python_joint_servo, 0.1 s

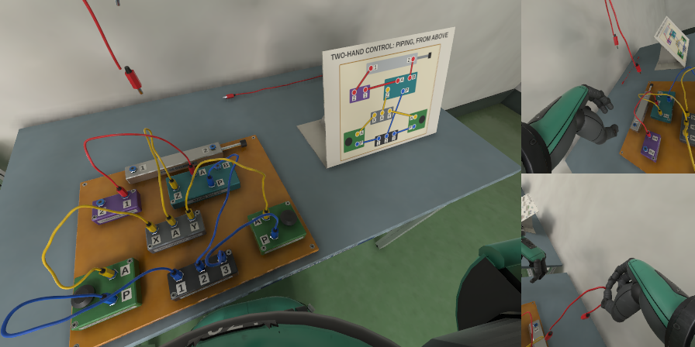R joints 121 21 -72 82 92 -61 22, 510 107 1354, 26 32 -91, 60 69 41, 0, tips 18 39 107, 19 52 108, 7 45 63, -10 43 56, -22 42 51. L joints 93 99 -70 118 120 -56 -14, 428 316 1133, 12 -29 -95, -82 51 -26, 31, tips 15 -24 124, 23 -70 125, 6 -70 125, -10 -40 66, -21 -39 60. Torso joints 271. Base. Head -11 49. Camera 118 -14 1315, 57 -13 -81, -20 -98 2
right.servo_j([2.111, 0.358, -1.251, 1.424, 1.600, -1.058, 0.382])
right.gripper.move(0.000)
right.move_thumb(0.018, 0.039, 0.107)
right.move_index(0.019, 0.052, 0.108)
right.move_middle(0.007, 0.045, 0.063)
right.move_ring(-0.010, 0.043, 0.056)
right.move_little(-0.022, 0.042, 0.051)
left.servo_j([1.623, 1.733, -1.228, 2.053, 2.099, -0.983, -0.252])
left.gripper.move(0.031)
left.move_thumb(0.015, -0.024, 0.124)
left.move_index(0.023, -0.070, 0.125)
left.move_middle(0.006, -0.070, 0.125)
left.move_ring(-0.010, -0.040, 0.066)
left.move_little(-0.021, -0.039, 0.060)
torso.move(0.271)
base.move(0.000, 0.000, 0.000)
head.move(-0.199, 0.852)

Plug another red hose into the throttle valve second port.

right.servo_j([2.112, 0.364, -1.250, 1.430, 1.600, -1.059, 0.383])
right.move_thumb(0.019, 0.046, 0.102)
right.move_index(0.021, 0.045, 0.103)
right.move_ring(-0.010, 0.044, 0.056)
right.move_little(-0.021, 0.041, 0.051)
left.servo_j([1.624, 1.733, -1.227, 2.059, 2.096, -0.982, -0.246])
left.move_index(0.023, -0.069, 0.125)
left.move_little(-0.021, -0.040, 0.059)
base.move(-0.005, 0.038, 0.096)
